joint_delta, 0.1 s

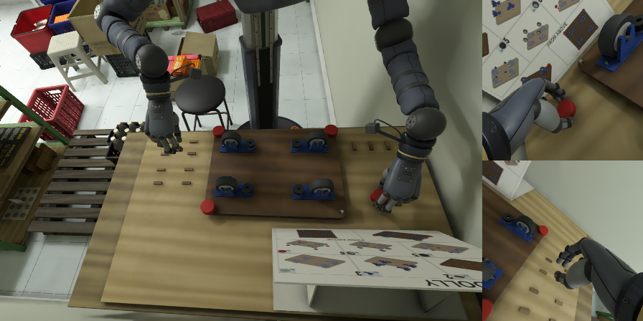R joints -35 51 18 135 26 -70 46, 361 -386 995, 0 0 -100, 95 -30 0, 15, tips 15 32 124, 24 62 126, 6 62 126, -10 40 66, -21 39 59. L joints 34 12 -29 67 36 -57 -17, 636 116 881, 0 0 -100, -82 57 0, 37, tips 15 -18 125, 24 -70 126, 6 -71 126, -10 -40 66, -21 -39 60. Torso joints 842. Camera 801 -253 1548, -51 4 -86, 25 96 -11

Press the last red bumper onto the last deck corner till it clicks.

R500500500500500500500499t500500500i500500500m500500500r500500500l500500500 L500500500500500500500484t500488498i499504499m500505498r500500498l500500498
